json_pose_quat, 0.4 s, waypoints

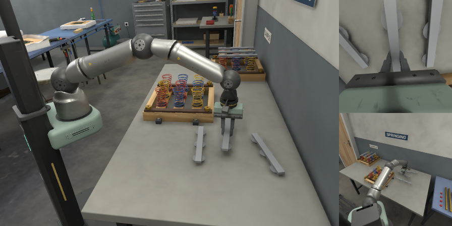R 467 -549 49, 0 0 -100, -57 82 0, 23. Base. Camera -252 -1086 628, 54 69 -48, 76 -64 -6
{"arm": {"position": [0.467, -0.549, 0.049], "rotation": [0.002, -0.300, 0.954, 0.000], "gripper": 0.023}, "base": [0.000, 0.000, 0.000]}

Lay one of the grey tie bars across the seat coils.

{"arm": {"position": [0.505, -0.447, 0.148], "rotation": [0.002, -0.304, 0.953, -0.001], "gripper": 0.000}}
